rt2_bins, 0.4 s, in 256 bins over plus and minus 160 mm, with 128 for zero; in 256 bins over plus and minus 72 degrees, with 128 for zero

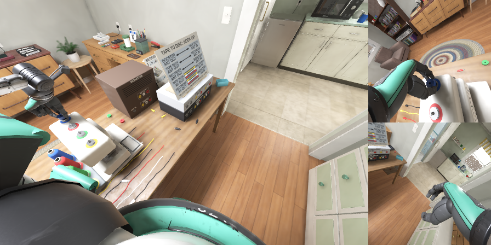R 314 -398 544, 14 0 -99, 99 0 14, 44, tips 16 17 125, 24 76 125, 6 76 125, -10 40 66, -21 39 59. L 252 660 265, -1 0 -100, 14 -99 0, 20, tips 17 -27 125, 24 -60 125, 6 -64 125, -10 -40 60, -21 -40 55. Base. Head 20 48. Camera 93 27 646, 59 23 -77, 34 -94 -2

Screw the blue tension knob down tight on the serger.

0 128 128 128 128 128 128 138 128 128 128 128 128 128 128 128 128 128 128 128 128 128 128 128 126 128 127 128 51 242 128 124 126 128 130 128 128 130 127 128 127 127 128 127 126 128 128 128 128 128
